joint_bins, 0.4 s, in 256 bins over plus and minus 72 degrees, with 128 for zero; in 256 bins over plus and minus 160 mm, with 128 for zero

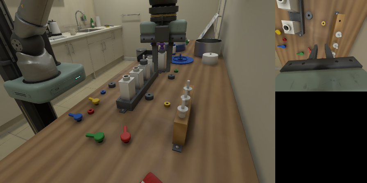R joints -9 38 -19 78 12 67 69, 640 -32 185, -1 0 -100, 99 17 -1, 24. Torso joints 492. Base. Camera 730 -422 330, -35 80 -49, 93 37 -7

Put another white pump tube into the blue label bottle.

143 148 145 92 118 142 60 56 128 128 128 128
